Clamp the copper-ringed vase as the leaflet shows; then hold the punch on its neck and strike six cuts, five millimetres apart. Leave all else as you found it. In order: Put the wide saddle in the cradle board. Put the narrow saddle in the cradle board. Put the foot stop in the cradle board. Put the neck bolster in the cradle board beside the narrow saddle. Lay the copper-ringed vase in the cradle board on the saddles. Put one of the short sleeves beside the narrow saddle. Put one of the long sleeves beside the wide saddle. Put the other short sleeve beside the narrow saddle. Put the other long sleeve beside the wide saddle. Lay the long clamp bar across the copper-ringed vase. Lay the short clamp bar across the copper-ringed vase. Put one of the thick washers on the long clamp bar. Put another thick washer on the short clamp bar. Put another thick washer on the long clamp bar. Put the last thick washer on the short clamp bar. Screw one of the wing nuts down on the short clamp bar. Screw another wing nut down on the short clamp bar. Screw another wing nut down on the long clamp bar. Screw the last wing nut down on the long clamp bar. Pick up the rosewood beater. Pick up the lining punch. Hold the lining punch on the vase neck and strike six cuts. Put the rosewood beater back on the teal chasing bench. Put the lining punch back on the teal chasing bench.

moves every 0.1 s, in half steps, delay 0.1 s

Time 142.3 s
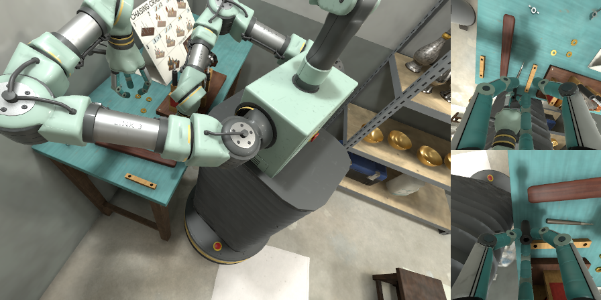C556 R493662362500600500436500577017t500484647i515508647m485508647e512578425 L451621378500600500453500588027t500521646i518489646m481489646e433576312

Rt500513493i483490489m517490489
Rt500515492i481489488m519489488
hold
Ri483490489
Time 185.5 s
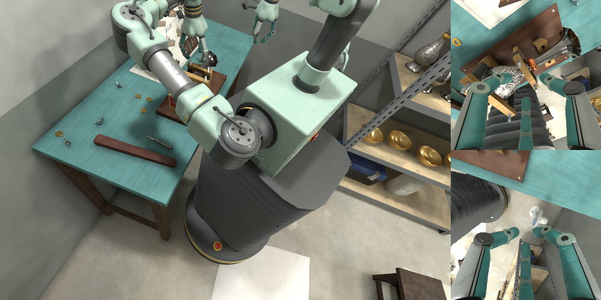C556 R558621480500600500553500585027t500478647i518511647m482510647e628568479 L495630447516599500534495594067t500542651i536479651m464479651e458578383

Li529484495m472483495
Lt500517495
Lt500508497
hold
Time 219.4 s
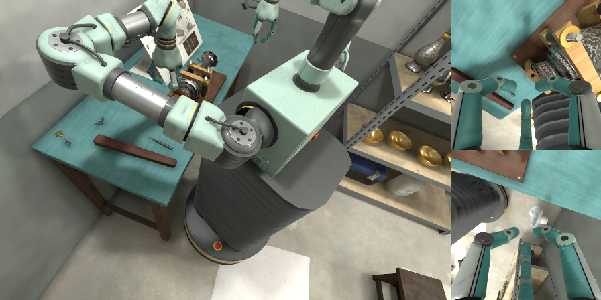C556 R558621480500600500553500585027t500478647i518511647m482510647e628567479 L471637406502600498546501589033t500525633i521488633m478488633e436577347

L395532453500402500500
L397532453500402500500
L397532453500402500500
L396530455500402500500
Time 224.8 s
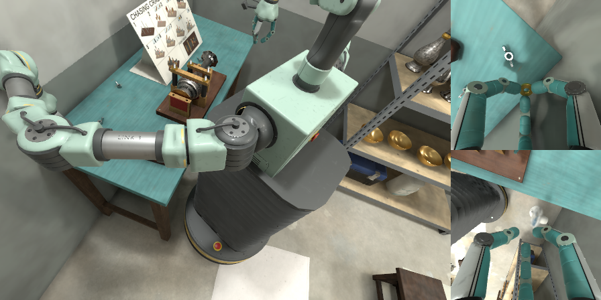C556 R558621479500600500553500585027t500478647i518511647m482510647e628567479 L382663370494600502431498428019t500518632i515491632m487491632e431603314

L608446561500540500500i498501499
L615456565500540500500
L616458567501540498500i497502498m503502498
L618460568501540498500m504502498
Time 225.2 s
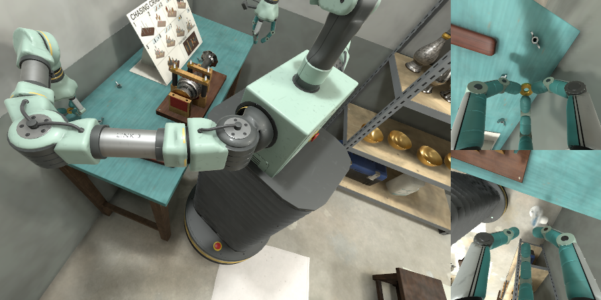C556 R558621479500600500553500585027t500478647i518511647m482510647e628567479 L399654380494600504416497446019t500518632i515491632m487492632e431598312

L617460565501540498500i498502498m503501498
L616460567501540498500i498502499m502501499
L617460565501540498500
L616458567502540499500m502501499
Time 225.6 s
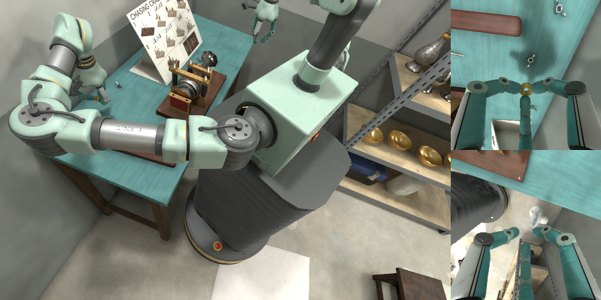C556 R558621480500600500553500585027t500478647i518511647m482510647e628567479 L419648391496600505406498467019t500518632i515492632m487491632e430595317

L616460567500540500500
L615460567500540500500
L616460567500540500500
L617460565501538498500
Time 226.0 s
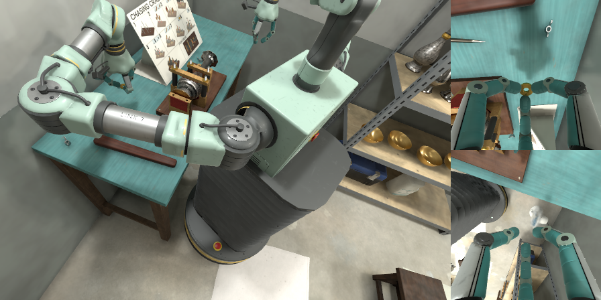C556 R558621480500600500553500585027t500478647i518511647m482510647e628567479 L438641403497600506401498489018t500518632i515492632m487491632e431591328

L616458567502538499500
L615458565501540498500
L615460565501540498500
L615460565501540498500
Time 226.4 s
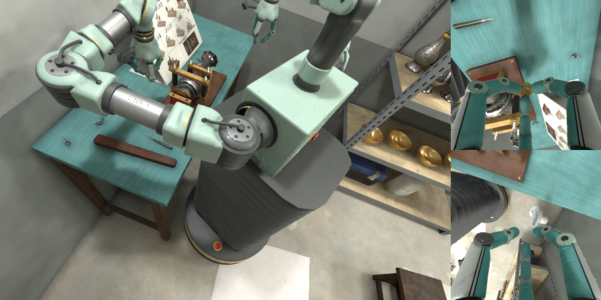C556 R558621480500600500553500585027t500478647i518511647m482510647e628567479 L458635414499600506401498512018t500518632i515492632m487491632e434587343

L615460567502538499500
L615458567502540501500
L615460567502540501500
L615460565500540500500
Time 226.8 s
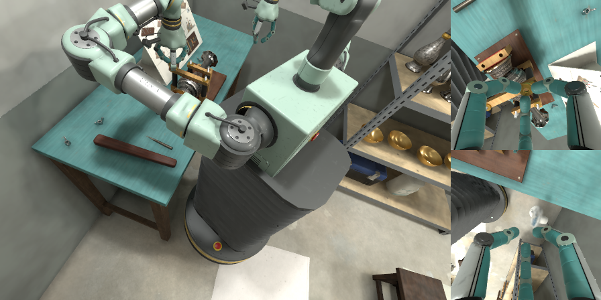C556 R558621480500600500553500585027t500478647i518511647m482510647e628567479 L477628426501600507406498535018t500518632i515492632m487491632e441582360

L615460565501538498500e569478596
L613462564501540498500
L611478564502544499500
L603502557502546499500
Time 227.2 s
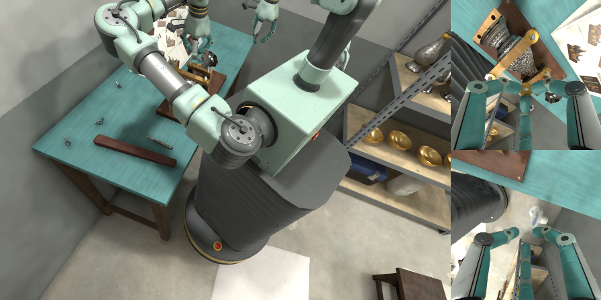C556 R558621480500600500553500585027t500478647i518511647m482510647e628567479 L497622438503600506417499556018t500518632i515492632m487491632e452577376

L574546539502546499500
L540580519501540498500t500499499i497503497m502500499
L513592506500530500500
L501576498500518500500
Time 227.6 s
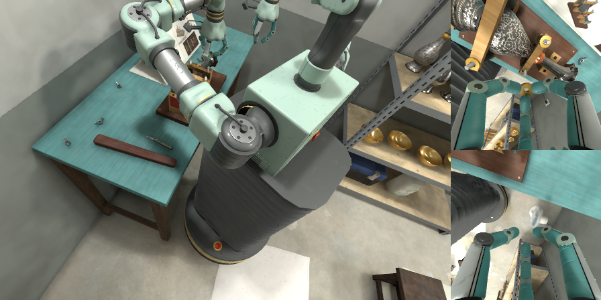C556 R558621480500600500553500585027t500478647i518511647m482510647e628567479 L509630444505600505434499575018t500519632i515493632m487491632e462579387

L499546496i498501499
L501520496
Li498500499
hold
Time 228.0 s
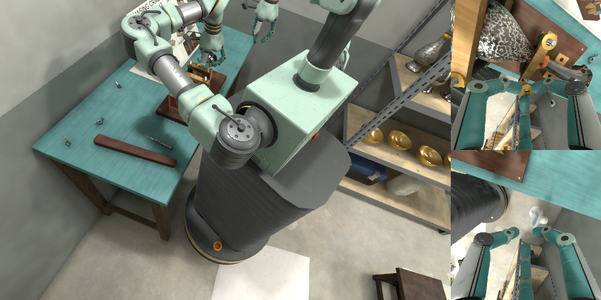C556 R558621480500600500553500585027t500478647i518511647m482510647e628567479 L509638445505600505438499579018t500519632i515494631m488490632e461586387

hold
L499502496503500503500
L500506494507500506500
L500510494
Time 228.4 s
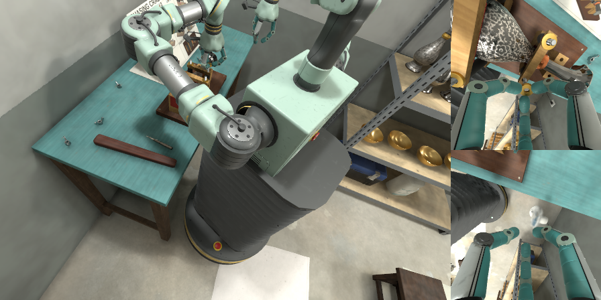C556 R558621480500600500553500585027t500478647i518511647m482510647e628567479 L509639445504600506438498579018t500519632i515493631m488490632e461586387

L500512494
L499514496
L501518496
L501520498m501502499
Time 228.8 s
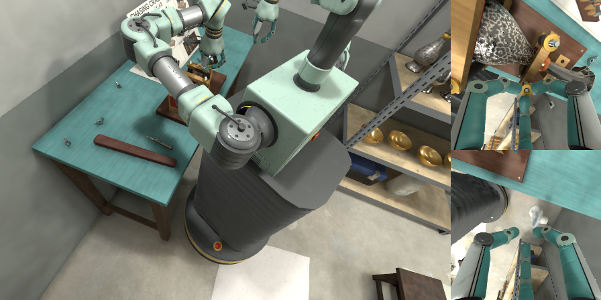C556 R558621480500600500553500585027t500478647i518511647m482510647e628567479 L508641444502600508438495579018t500519632i515493631m488490632e460587387

L501522498
L501516498i498500500
Lm502501499
hold
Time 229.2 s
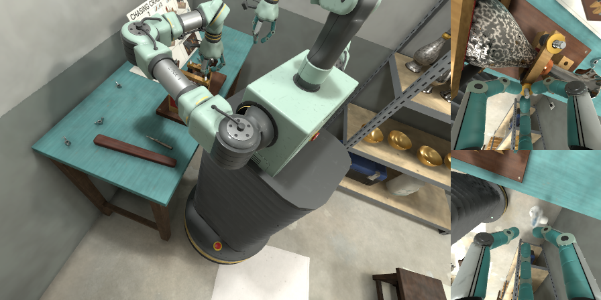C556 R558621480500600500553500585027t500478647i518511647m482510647e628567479 L509645444502600508438495578018t500519632i515493631m487491632e460590387

hold
Lt500499500m501501499
Li499500500
Lt500501500i501500500m499500500
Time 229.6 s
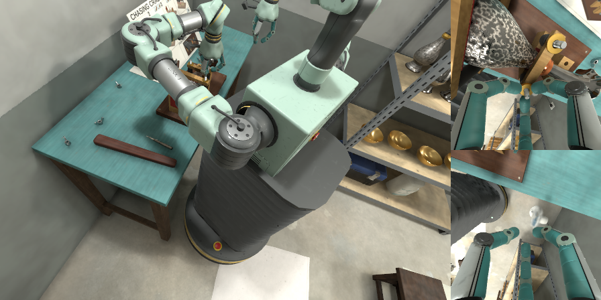C556 R558621480500600500553500585027t500478647i518511647m482510647e628567479 L509645444502600508438495579018t500518632i515492632m487491632e460590387

Lt500503500i502499500m498499500
Lt500504500i504498500m497498500
Lt500505500i506496500m493496500
Lm494497500
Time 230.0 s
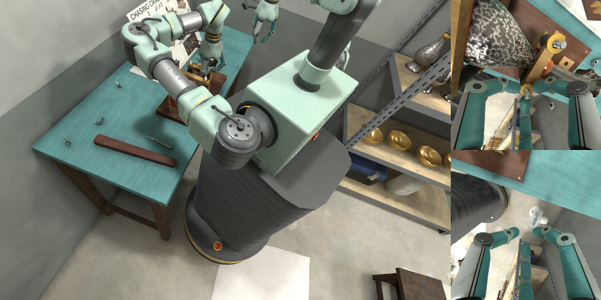C556 R558621480500600500553500585027t500478647i518511647m482510647e628567479 L509645444502600508438495579024t500522632i517491632m485490632e460590387

Li503497501m495499501
hold
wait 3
R484508504t500498500i502501500m497502500 L499476496
R466522511500498500500 L498454493
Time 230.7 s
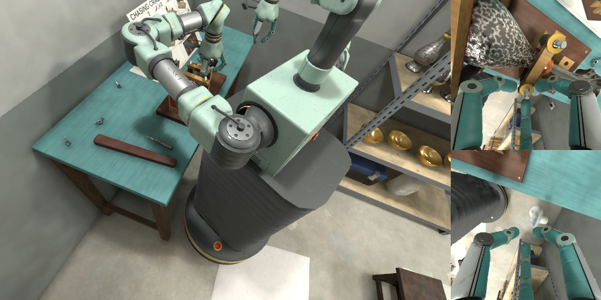C556 R558621480500600500553500585027t500478647i518511647m482510647e628567479 L509645444502600508438495579033t500525632i521488633m479488633e460590387

R440540523500494500500 L483434479
R421552530500492500500 L467432460
R407562537500490500500 L444444433498500501500
R401566537502490501500 L428460414e438480425
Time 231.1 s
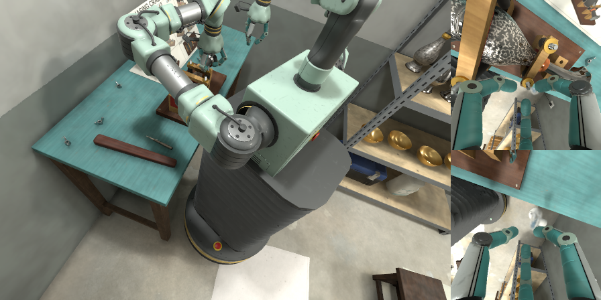C556 R550627483500600500551500586032t500477647i520512647m479512647e620568482 L506637442502600508438495578033t500525632i521488633m479488633e458584385

R398570539502490501500 L417472401496500501500e433490413
R398570540501490502500 L416476396496500501500
R397570542501490502500 L414478396
R397570542501490502500 L416478396496500501500
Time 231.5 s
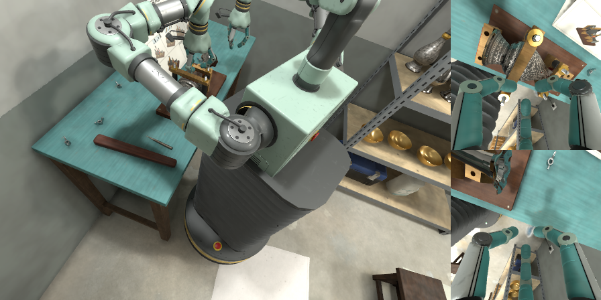C556 R533639490501600500546500589032t500477647i520512647m479512647e603571486 L493631427501600507438496579033t500525632i521488633m479488633e447581370

R398570540501490502500 L416478398496500501500
R398568540502490501500 L416478398494500500500
R402566540502492501500 L416478398
R409562537502492501500 L416480396496500501500
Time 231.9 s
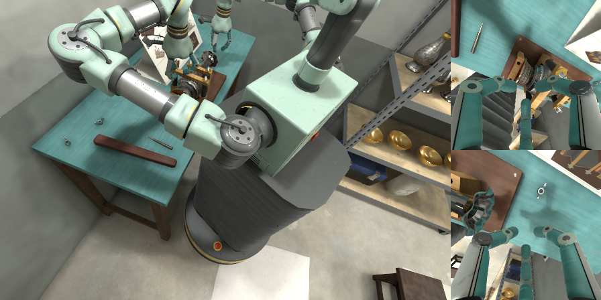C556 R516651498501600499541500591032t500477647i520512647m479512647e584578486 L479628410501600505438497579033t500525632i521488633m479488633e438578351

R425550531501492502500 L414478396496500501500
R444538522 L416478398496500501500
R467520514 L419478403496500501500
L427480410496500501500
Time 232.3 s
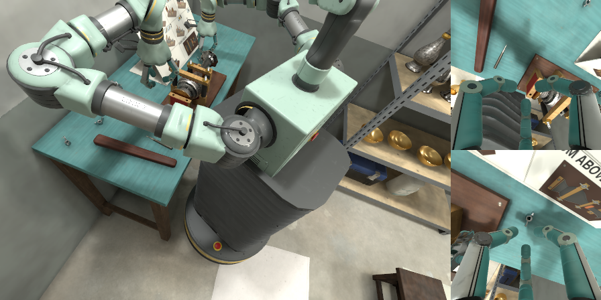C556 R502661504501600499537500593032t500477647i520512647m479512647e568585484 L464624393501600502438498579033t500525632i521488633m479488633e433576329

L440484423
L456486442498500501500
R502498499 L474492466498500501500
L488494484
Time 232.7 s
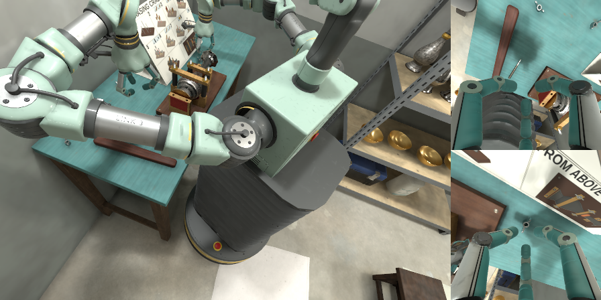C556 R500662504500600500536500593032t500477647i520512647m479512647e566587483 L453622379501600501438500579033t500525632i521488633m479488633e433575312

hold
hold
hold
hold
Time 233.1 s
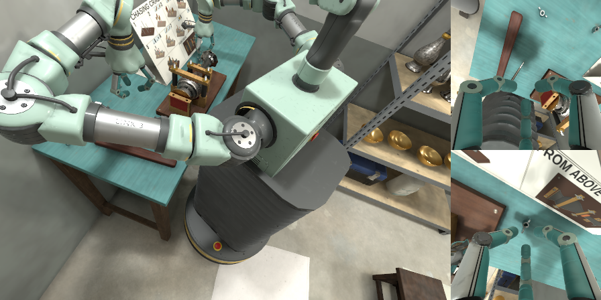C556 R500662505500600500536500593032t500477647i520512647m479512647e566587483 L451621378500600500438500579033t500525632i521488633m479488633e433575310

hold
L504498501
hold
hold
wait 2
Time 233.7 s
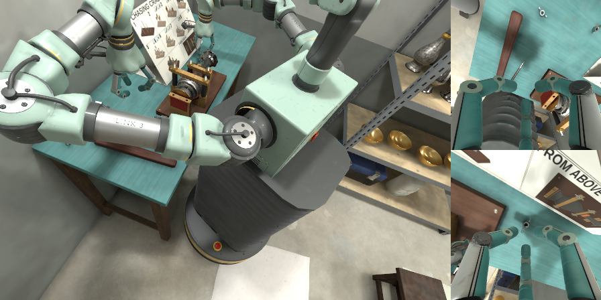C556 R500662505500600500536500593032t500477647i520512647m479512647e566587483 L451622378500600500438500579033t500525632i521488633m479488633e433575311

R501518498500498500500
R500538500500496500500
R500554500
R500556500
R501546498502498501500
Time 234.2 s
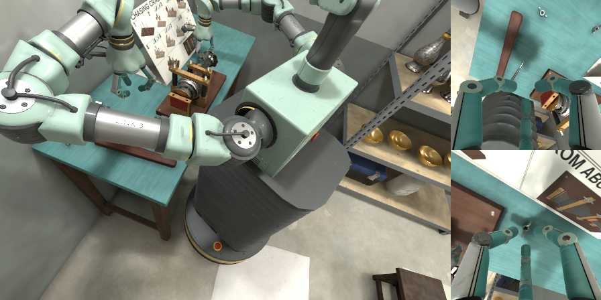C556 R499667505500600500535500594032t500477647i520512647m479512647e565590483 L451622378500600500438500579033t500525632i521488633m479488633e433575311

R501536496
hold
hold
R502500499
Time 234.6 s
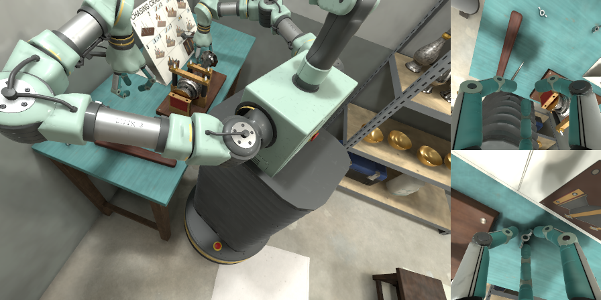C556 R499675505500600501534499594032t500477647i520512647m479512647e564594483 L451622378500600500438500579033t500525632i521488633m479488633e433575311

R502498499
Rt500506500i495497500m505497500
hold
Rt500506500i495497500m505497500
Rt500506500i495497500m505497500
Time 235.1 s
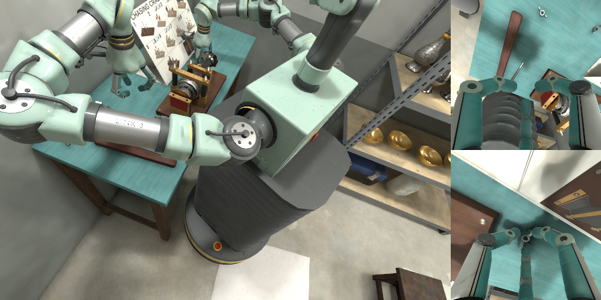C556 R499675505500600501534499594023t500482647i517510647m483510647e564595483 L451622378500600500438500579033t500525632i521488633m479488633e433575311

Rt500506500i495497500m505497500
Rt500506500i495497500m505497500
Rt500500499i499499499m506496499
Rm507496499
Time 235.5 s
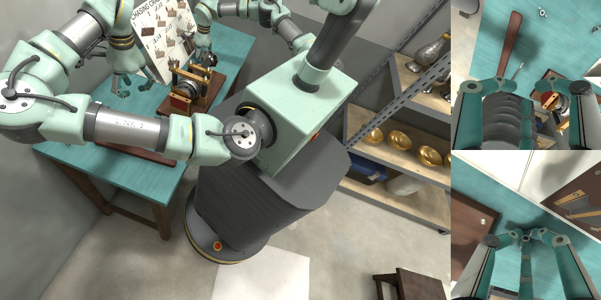C556 R499675505500600501534499594015t500486648i513509648m486509648e564594483 L451622378500600500438500579033t500525632i521488633m479488633e433575311

Rm504497499
Rt500509497i493495497m505496497
Rt500513495i487492494m508495494
Rt500514495i486491493m510494493
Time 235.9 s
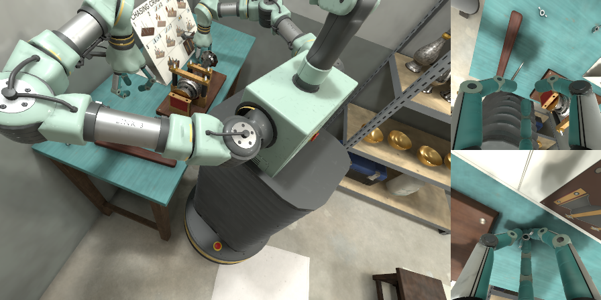C556 R499675505500600501534499594012t500485647i513508647m490506647e564594483 L451622378500600500438500579033t500525632i521488633m479488633e433575311

Rt500512495
Ri487489493m510493494
Ri487489492
hold
hold
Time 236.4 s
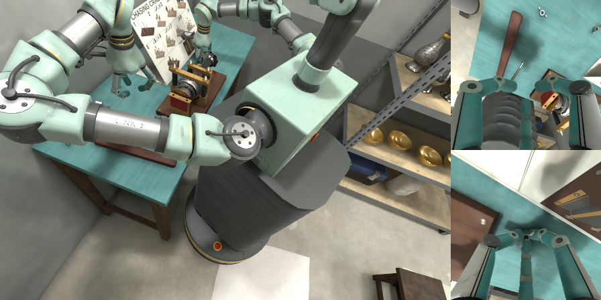C556 R499675505500600501534499594010t500487647i511508647m490506646e564594483 L451622378500600500438500579033t500525632i521488633m479488633e433575311

R502494499t500512494i487488491m511493493
R502490499
R502486499t500513494m512493493
R502482499i487487491
R502470499
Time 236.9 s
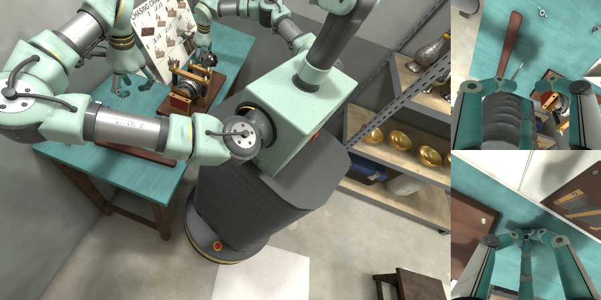C556 R499674505500600501534499594010t500487647i511508647m490506646e564594483 L451622378500600500438500579033t500525632i521488633m479488633e433575311

R501454498500498500500
R491430495500490500500
R481412493499476502500
R464396486499460502500
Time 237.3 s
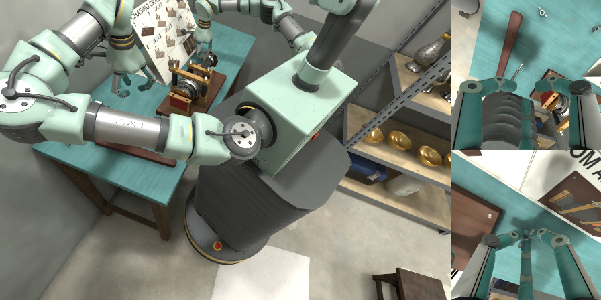C556 R499668505500600501533499594010t500486647i512508647m491506646e564590483 L451622378500600500438500579033t500525632i521488633m479488633e433575311

R457392476499446502500 L502498499
R460402448500436500500
R470418419500432500500
R485440394498434499500i487487491m510494494
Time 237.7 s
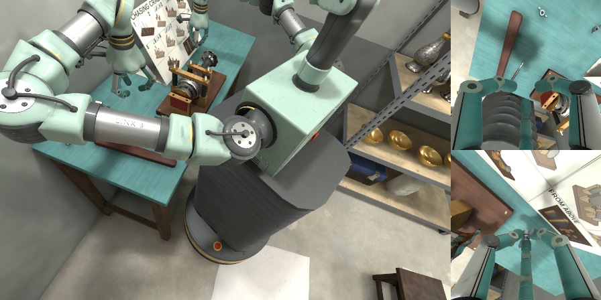C556 R492651501499600500506500600010t500486647i512508647m491506646e560580479 L451622378500600500438500579033t500525632i521488633m479488633e433575311

R495452382498436501500
R508462378498438501500
R519464379498436501500
R533464380498436501500
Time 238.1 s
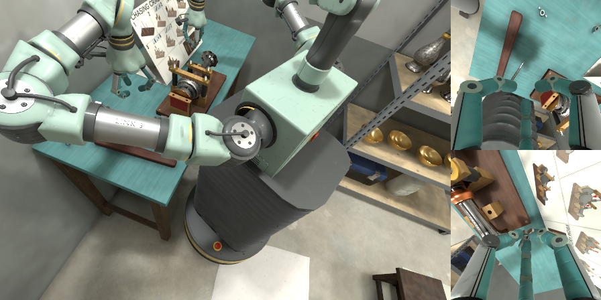C556 R490642483499600499468500595010t500486647i512507647m491506646e561572478 L451622378500600500438500579033t500525632i521488633m479488633e433575311

R546466384498438499500
R559466390498438499500
R568468396498440499500
R570468403496442499500t501514493i487486491m509494495
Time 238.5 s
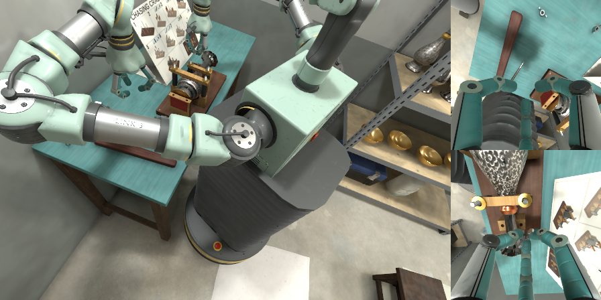C556 R496636463499600499436500577010t500486647i512507647m491506646e565566478 L451622378500600500438500579033t500525632i521488633m479488633e433575311

R565472412496448499500
R550490433496460499500
R533506455498474499500
R518512478
